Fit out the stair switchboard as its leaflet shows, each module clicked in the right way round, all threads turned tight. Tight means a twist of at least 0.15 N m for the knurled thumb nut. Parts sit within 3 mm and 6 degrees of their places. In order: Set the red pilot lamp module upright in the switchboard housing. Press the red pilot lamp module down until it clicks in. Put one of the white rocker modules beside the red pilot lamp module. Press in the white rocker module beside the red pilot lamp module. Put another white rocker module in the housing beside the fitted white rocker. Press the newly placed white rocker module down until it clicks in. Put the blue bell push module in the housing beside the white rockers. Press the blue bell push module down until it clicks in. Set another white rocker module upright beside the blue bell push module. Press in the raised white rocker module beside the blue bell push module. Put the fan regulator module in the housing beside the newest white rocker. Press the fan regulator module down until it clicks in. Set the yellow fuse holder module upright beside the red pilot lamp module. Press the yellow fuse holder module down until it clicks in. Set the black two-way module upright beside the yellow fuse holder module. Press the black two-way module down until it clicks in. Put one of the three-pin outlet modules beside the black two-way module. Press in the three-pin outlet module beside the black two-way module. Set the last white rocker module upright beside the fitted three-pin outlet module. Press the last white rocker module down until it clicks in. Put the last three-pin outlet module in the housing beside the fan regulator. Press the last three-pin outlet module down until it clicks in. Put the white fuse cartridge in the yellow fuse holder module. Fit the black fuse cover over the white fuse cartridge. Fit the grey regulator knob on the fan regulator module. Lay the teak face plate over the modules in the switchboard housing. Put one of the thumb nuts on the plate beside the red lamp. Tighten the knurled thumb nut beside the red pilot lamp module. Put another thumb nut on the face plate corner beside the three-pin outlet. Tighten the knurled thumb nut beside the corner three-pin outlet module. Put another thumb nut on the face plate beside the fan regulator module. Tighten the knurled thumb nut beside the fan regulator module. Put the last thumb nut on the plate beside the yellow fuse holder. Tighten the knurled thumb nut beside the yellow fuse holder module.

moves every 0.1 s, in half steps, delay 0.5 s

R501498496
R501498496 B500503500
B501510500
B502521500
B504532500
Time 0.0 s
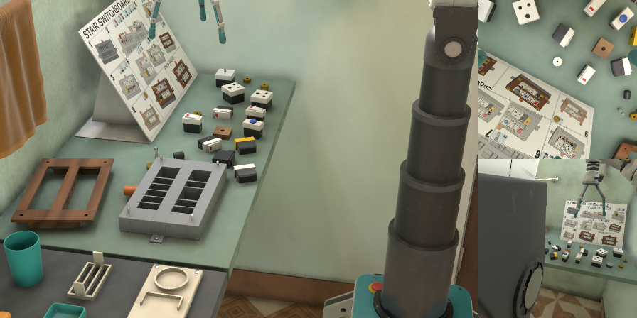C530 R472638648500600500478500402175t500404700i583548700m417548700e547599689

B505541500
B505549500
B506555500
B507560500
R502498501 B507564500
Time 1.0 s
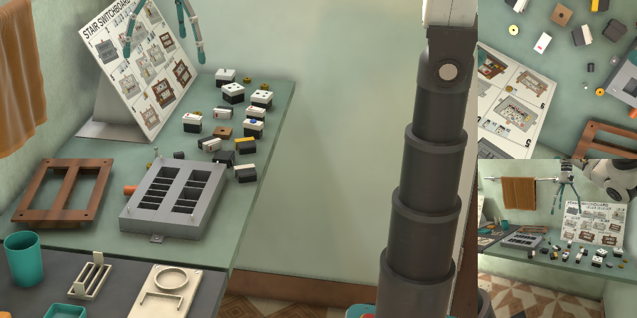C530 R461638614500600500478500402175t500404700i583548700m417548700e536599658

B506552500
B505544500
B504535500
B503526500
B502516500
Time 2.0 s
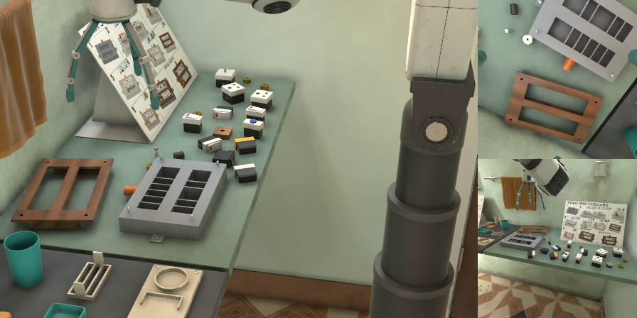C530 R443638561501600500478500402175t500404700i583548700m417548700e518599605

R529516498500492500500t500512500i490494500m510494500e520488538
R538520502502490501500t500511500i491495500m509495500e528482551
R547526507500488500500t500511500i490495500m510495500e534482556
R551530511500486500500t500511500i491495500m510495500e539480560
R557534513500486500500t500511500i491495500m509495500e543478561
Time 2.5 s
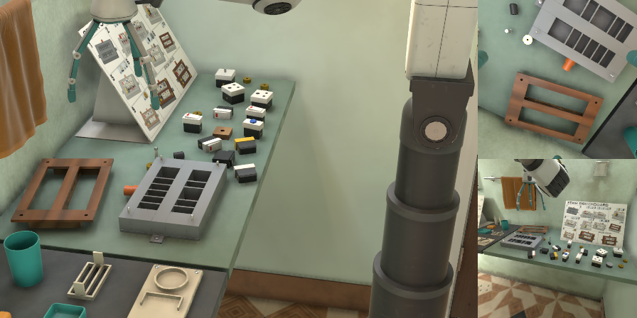C530 R443639562500600499479500402171t500408700i580546700m420546700e518600603

R558534511500484500500t500511500i491494500m509494500e544474560
R560534512498484499500t500511500i491494500m509494500e545474556
R560534512498484499500t500511500i490494500m510494500e546484548
R560536512498486499500t500511500i490495500m510495500
R560536512500486500500t500511500i490495500m510494500
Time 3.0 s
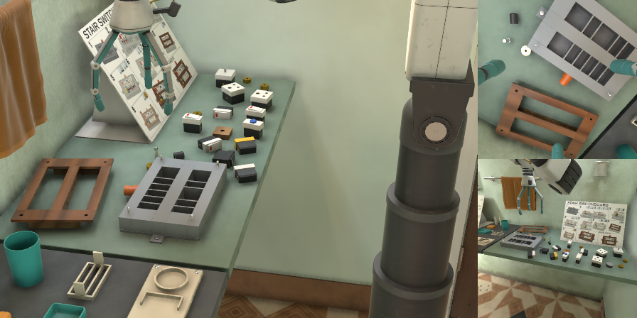C530 R452645564500600500487500401133t500428700i563537700m437537700e524597613

R558536511500486500500t500512500i490494500m510494500
R558536511501484498500t500512500i490494500m510494500
R558534511500484500500t500512500i490494500m510494500
R558534511500484500500t500505500i490495500m509495500
R559534514500484500500t500504500i495497500m505497500
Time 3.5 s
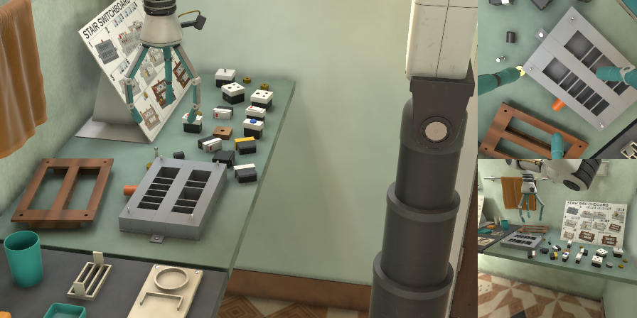C530 R465653567500600500499500400097t500446700i548528700m452528700e534593624

R559536514500484500500
R559536514500484500500t500509498i493496498m508496498
R558536511500486500500t500501500i499499500m501499500
R558536511500486500500
R558534511500486500500e555500519
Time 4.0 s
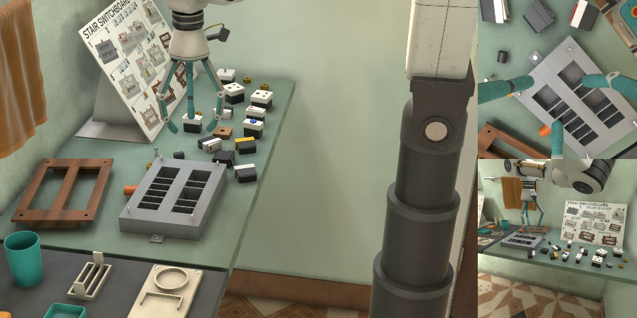C530 R477661570500600500510500401063t500462700i533519700m467519700e544594630

R556534511500486500500t500499500m499501500e556500517
R554532510500486500500
R550530510500486500500
R542526508500488500500
R534520507500490500500
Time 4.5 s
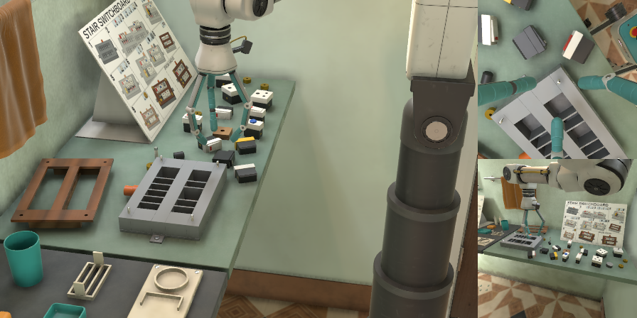C530 R488668573500600500521500402056t500466700i530517700m470517700e556594635

R528514504
R518508503500496500500
hold
hold
hold
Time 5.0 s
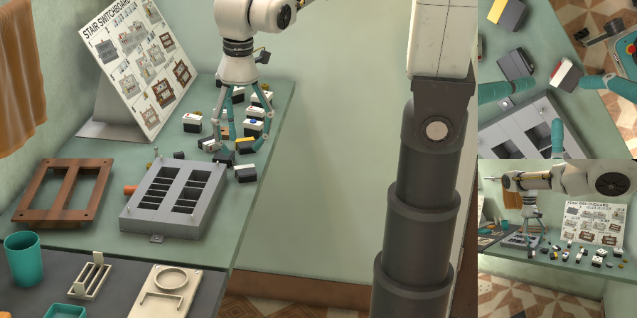C530 R499676576500600499531499405058t500465700i531517700m469518700e566594638

hold
hold
R501496496
R502496494
hold
R501496496
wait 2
R501524498503510499500
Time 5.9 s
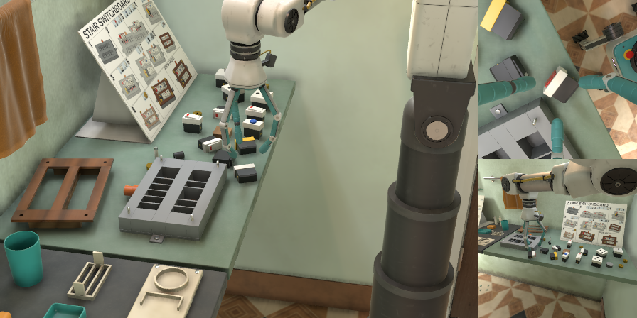C530 R503678577500600499534499406058t500465700i531517700m469518700e568593639

R499548497503518499500
R500560496503516499500
R501552498
R503546497
R503542499
R501528498
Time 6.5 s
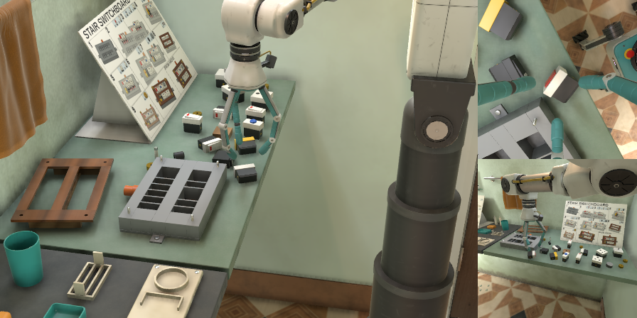C530 R502680576500600500531500405058t500465700i531517700m469518700e568594639

R501514498
hold
Rt500503500i497499500m503498500
Rt500505500i495497500m504497500
Rt500505500m504497500
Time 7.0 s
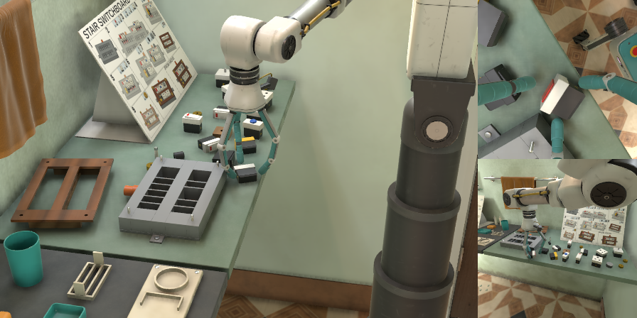C530 R502691576501600500526500403058t500465700i531517700m469518700e568599635

Rt500505500i496497500m505498500
Rt500506498i493496498m507496498
Rt500512497i485491496m515492496
Rt500500501i498500500m501500500
Rt500496502m501502501
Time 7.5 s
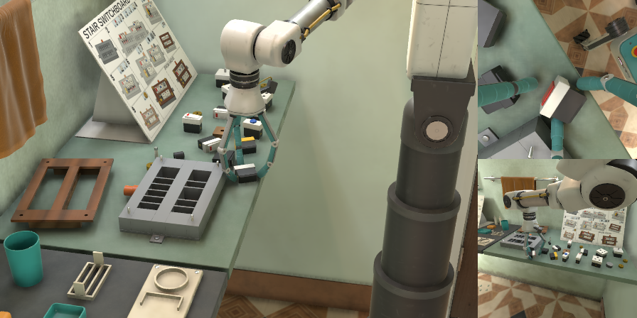C530 R502692576501600500526500403052t500467700i528516700m472516700e568600635

Rt500494502i499504501
Rt500498500i498502500m502501500
Rm503501500
hold
Rm504500499
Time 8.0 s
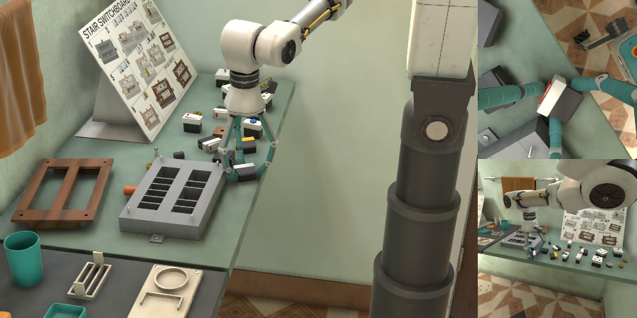C530 R502692576501600500526500403040t500475699i525512700m475512699e568600635

R501480498i497500499
R501450498
R499418497497508501500
R496398499493520502500i496499499m504499499
R491408501483546500500
R483436504471580497500
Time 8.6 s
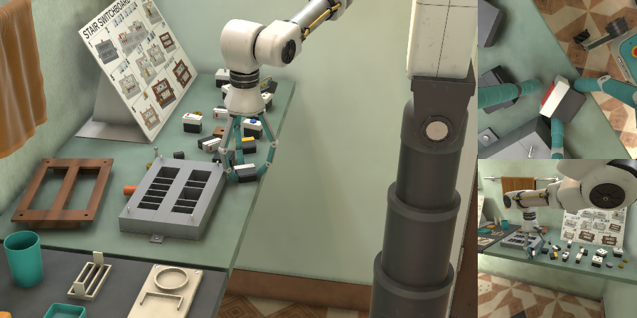C530 R502692576501600500526500403044t500472700i525515700m475515700e568600635

R476468506459606491500i495499499
R474488507453620484500
R469496508451622477500i495498499
R470500506449620470500m505499499
R470500506449618461500i494498498
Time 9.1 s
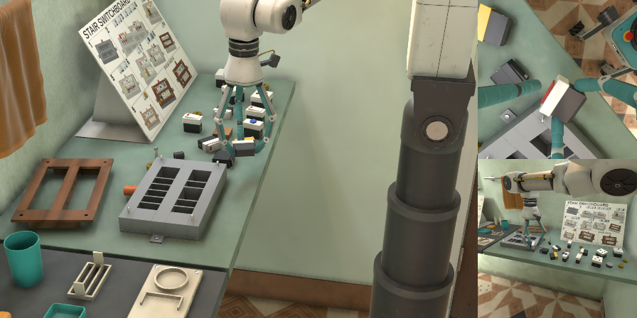C530 R501675576499600494509494401044t500472700i525515700m475514700e570593639

R472502506445614453500
R469502508444610444500
R470504506443606437500m506499499
R471504504444600429500i494500499e493512495
R471504504441594424500
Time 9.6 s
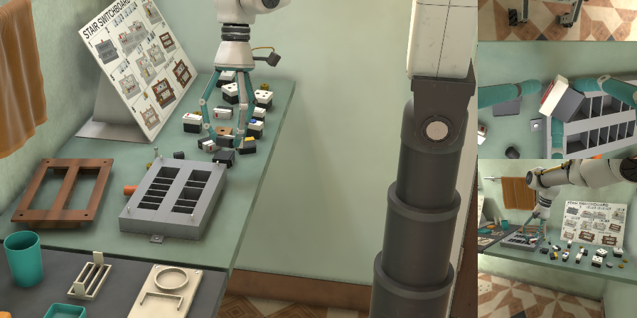C530 R495673576495592462428470437044t500472700i525514700m475514700e578588643

R471504504442586418500
R471504502440580411500i494500500
R470504499440572406500m507499499
R470504499437566401500
R470508499437558397500i494499499
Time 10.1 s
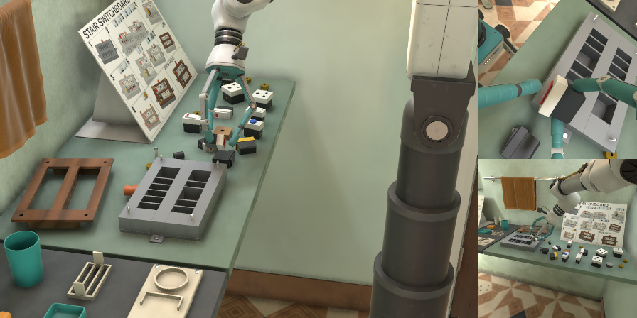C530 R488673575490576435401497512043t500472700i524513699m475514700e580588643

R472512500437550395500
R477522498448536412500i493498499m507498499
R486534497466520442500
R495540496485510473500
R501536496i493498498m508499498
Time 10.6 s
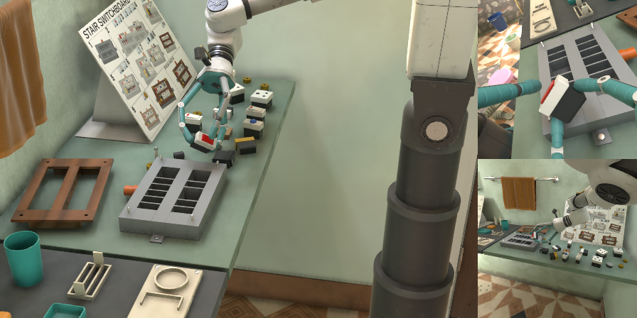C530 R481673575486545412452575546044t500472700i525514700m475514700e574596638

R503526497
hold
Ri492499498
hold
hold
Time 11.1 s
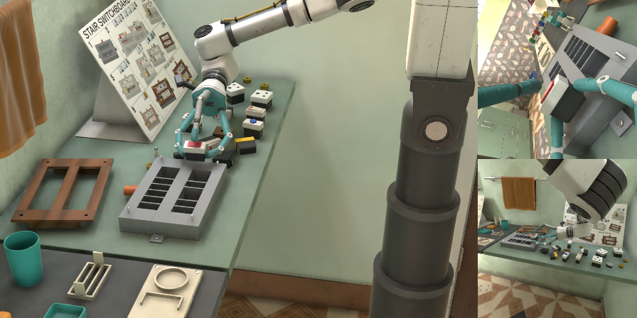C530 R476678575484524404504597524043t500472700i525514700m476514700e563607629

hold
Ri492501499m508501499
hold
Rt500497500i495504499m504504499
Rt500494500i499506499m501506499
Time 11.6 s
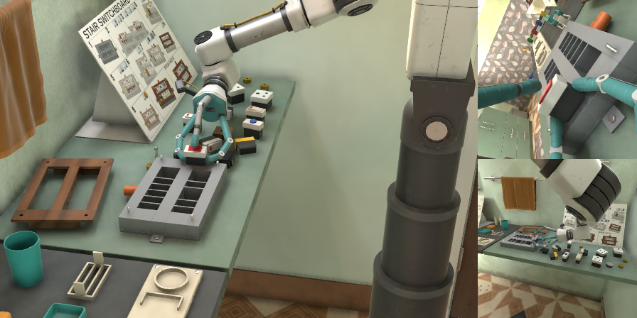C530 R476680575484525404504597524042t500472700i525512699m476512699e562608627

Ri499507499m500507499
Rt500497500i500506499m499506499
Ri501503500m499503500
R501498498m498502500
Ri502502500
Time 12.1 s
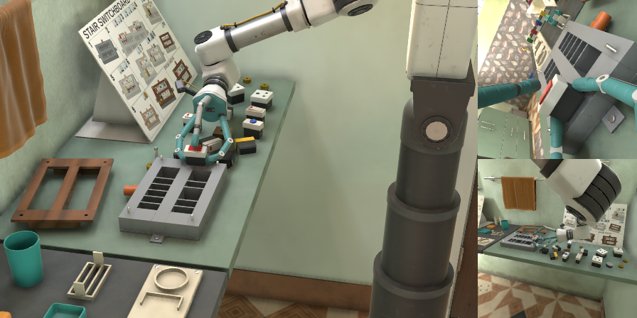C530 R476680575484525405504597524044t500470700i525513699m475513699e562608627

Ri503501501m497501501
Rm497501501
Ri504501501m497501501
R504494501m497501501
R504482517i503501500
R508464531i502500500m498500500e501476520
R507442533i500499500m500499500
R506428524502498501500i499498500
R503424508508496507500m501499500
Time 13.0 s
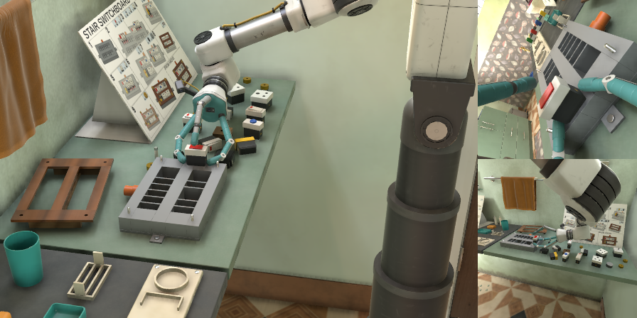C530 R476681575484525405504597524055t500466700i528518699m472518699e562608627

R503430497520494516500t500504500i497498500m503498500
R504450491532488527500t500505500i496498500m505497500
R503470486544482536500t500505500i496498500m505497500
R501482485551478541500t500505500i496497500m505497500
R499488485553474542500i496497500m504497500
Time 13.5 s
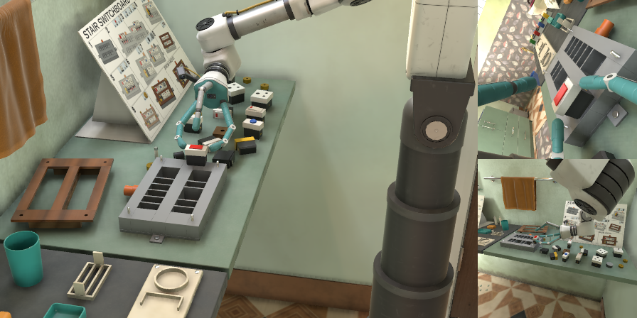C530 R477673580484525405504597525057t500466700i530518699m469518700e564603632

R502488484553470540500t500503499i497498499m503498499
R500488483554468538500t500508498i490495498m510494497
R500488483553464535500t500501500i499500500m501500500
R501488481552462533500t500498501m498501501
R501490481551458528500
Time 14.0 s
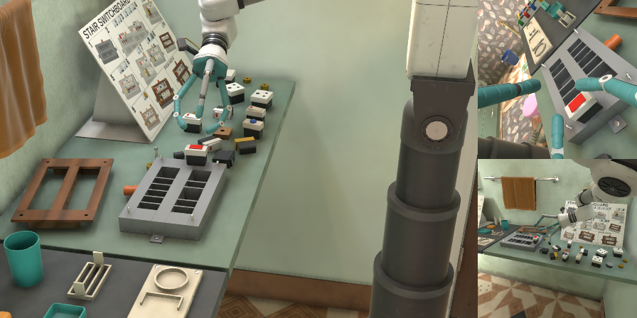C530 R478665580486542410486589544046t500471700i526515699m475515700e571592640

R501490481552456526500
R501492481552454522500
R501492481552452520500
R501492481551450517500
R500494478551448513500
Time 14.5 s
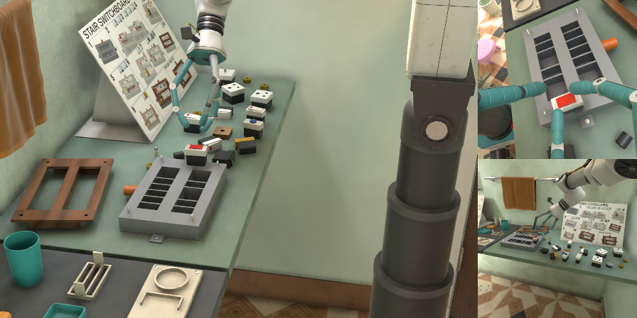C530 R478665578489573432448554566034t500476699i521512699m480512699e573585643

R500494478548448508500e438512478
R500494478547446505500
R501494481547446501500
R501496481543452499500
R501496487529468498500
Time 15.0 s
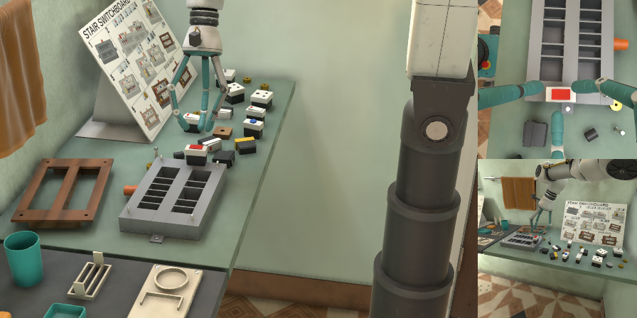C530 R478665577494592462419518556038t500475700i522513699m478512699e566586642

hold
hold
hold
hold
R503514497
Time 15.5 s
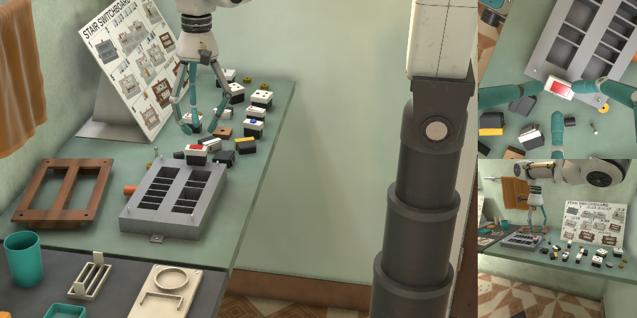C530 R479665575499600494403501523038t500475700i522513699m478512700e551590635

R503532497
R505544498
R503546497
R503546497
R503544497
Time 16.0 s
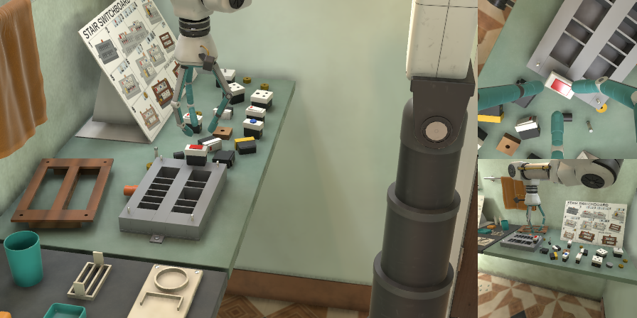C530 R479665575500600500401500516038t500475700i522513699m478512699e548590634

R505530498
R503514499
hold
Rt500503500i498499500m502499500
Rt500505500i493496500m504498500
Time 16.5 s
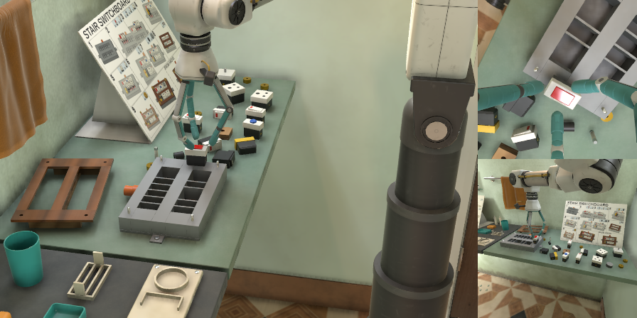C530 R479672575501600500401501516038t500475700i522513699m478512699e549594632

Rt500505500i492495500m504498500
Rt500505500i496498500m504498500
Rt500505500i497498500m504497500
Rt500503499i496498499m504497499
Rt500508497i487493496m512493496
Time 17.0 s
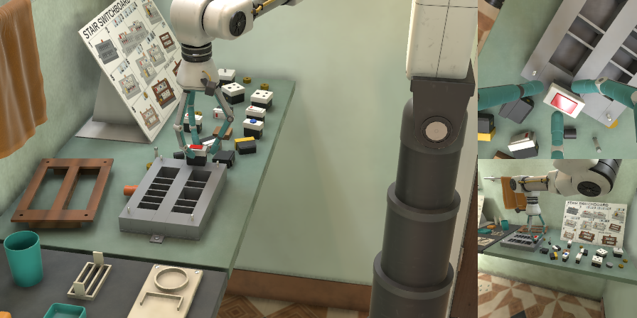C530 R479678575500600500401500517038t500475700i522513699m478512699e550595632

Rt500514495i480488492m519490492
Rt500515495i479488491m521489492
hold
Rt500513495m520490492
hold
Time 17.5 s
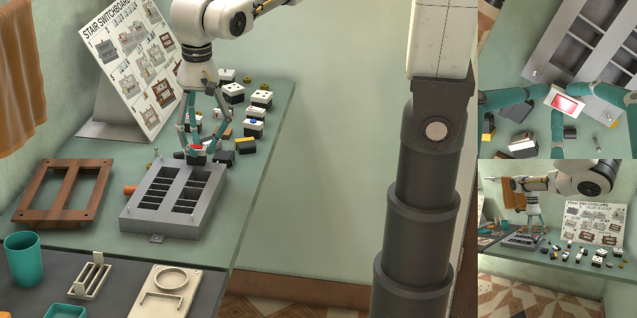C530 R479678575500600500401500517024t500482700i516509700m483510700e550595632

hold
hold
R496470488
R487446472
R469444437501502503500t500512496i479490491m521491492
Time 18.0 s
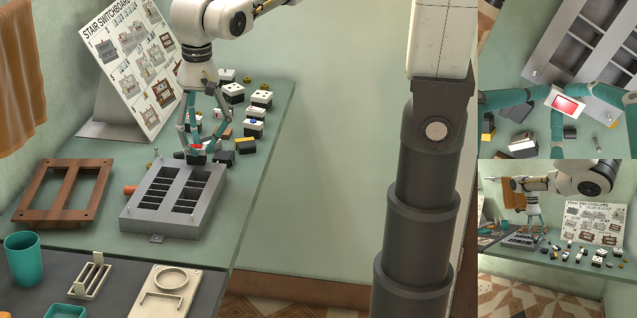C530 R479678575500600500401500517020t500484698i514508699m484509699e550595632

R452462402e425514450
R442482377499504502500
R434492370501504503500
R437496369501506503500
R437498373
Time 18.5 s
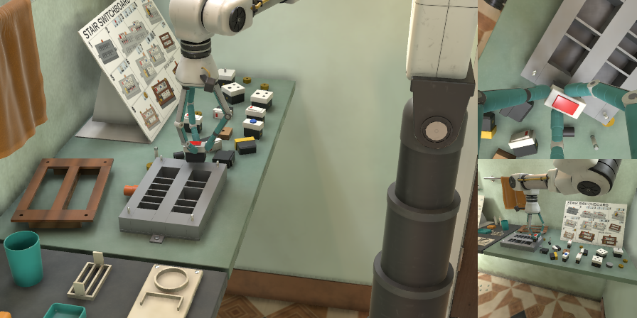C530 R478674573500600500401500517020t500485698i514508699m484509699e548595631

R450510395501504503500
R464520422
R481520454
Rt500511497i478491491m522491492
hold
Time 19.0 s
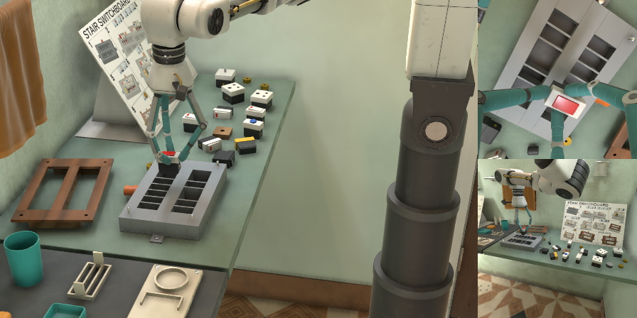C530 R466670550499600501402499519020t500485698i514508699m484509699e529600615

hold
R503498499499500502500
hold
hold
R504508495501504503500
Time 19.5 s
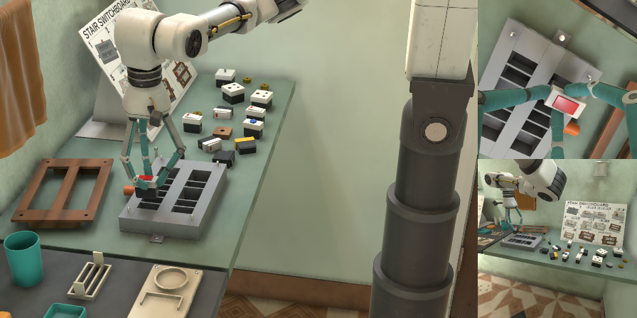C530 R458673534498600501402498521020t500485698i514508699m484509699e520604602

R507520494502506505500e506506500
R507528494502506505500
R503528497501504503500
R501528496i477492491
R501526498
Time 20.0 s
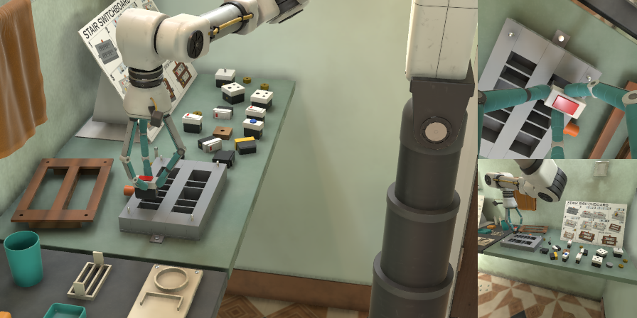C530 R458673534498600501402497521020t500485698i514508699m484510699e521604602

R501518496
hold
hold
hold
Rt500505499i488496496m511496497
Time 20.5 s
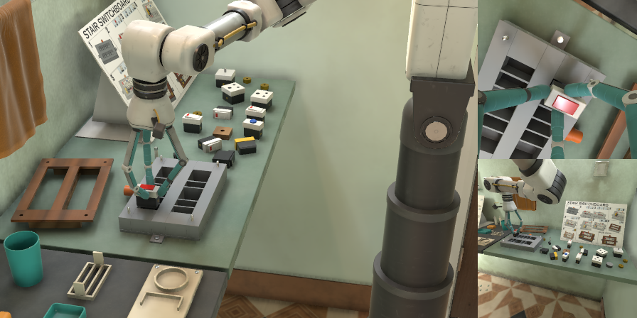C530 R458678534495600502403495524020t500485698i514508699m484510699e522606601

Rt500501500i500500501m500500501
Rt500499500i501500500m499500500
Rt500499500i501501500m499501500
Rt500498499i501501499m499501499
Rt500497500i502502500m498502500
Rt500496500i503502500m497502500
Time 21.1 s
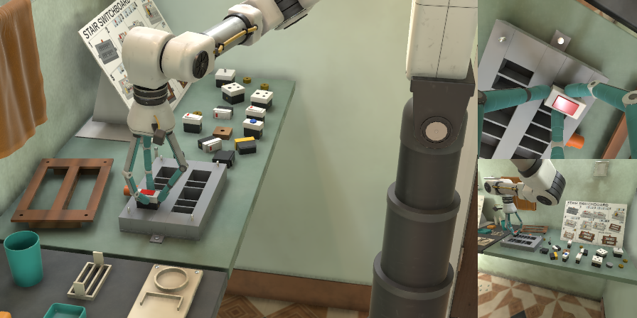C530 R458681534495600502403495524021t500485698i514508699m484510699e522607601

Ri503502500m498501500
Rt500497501i503502500
Rt500498501
Rt500498501i502501500
hold
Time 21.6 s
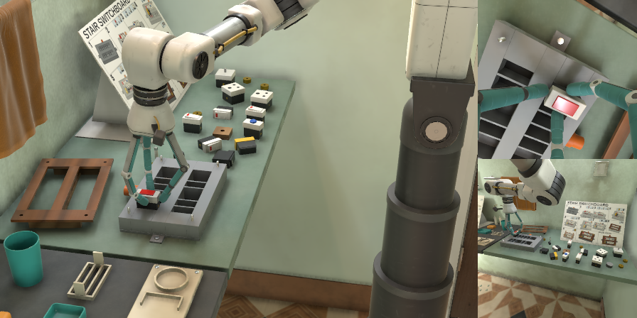C530 R458681534496600502403495524028t500481698i517510699m480511699e522607601

R501492498499500497500t500499500
R500482500497500492500t500499500
R500472500495500492500
R500468500
R493474502499500497500
R476484506501500498500
R460492508
